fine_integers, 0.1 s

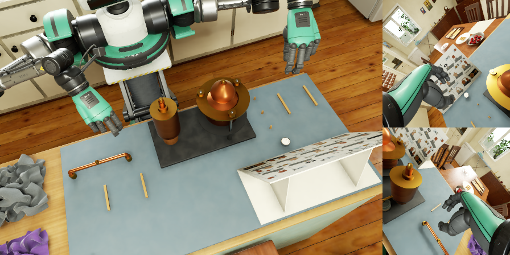R 426 -119 236, 1 0 -100, 91 42 1, 36, tips 15 22 124, 24 72 125, 6 73 126, -10 40 66, -21 39 59. L 479 398 342, 13 -3 -99, -95 28 -14, 37, tips 16 -20 124, 24 -73 126, 6 -73 125, -9 -40 66, -21 -39 59. Base. Camera 930 13 929, -51 11 -85, 31 95 -7
42637,-11946,23589,16848,26464,75,3593,1504,2156,12421,2395,7236,12540,588,7261,12564,-963,4047,6572,-2140,3905,5941,47926,39787,34249,-18283,24424,-1637,3742,1560,-2035,12407,2425,-7262,12553,625,-7290,12542,-950,-4041,6613,-2127,-3932,5914,0,0,0

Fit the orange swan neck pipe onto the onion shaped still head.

43025,-15616,19456,18747,25122,-64,3631,1517,2133,12423,2401,7255,12543,585,7280,12569,-965,4049,6577,-2120,3935,5958,47909,39749,34254,-18282,24420,-1629,3725,1534,-1997,12408,2421,-7258,12555,634,-7287,12557,-951,-4046,6627,-2068,-3943,5890,0,2,-2
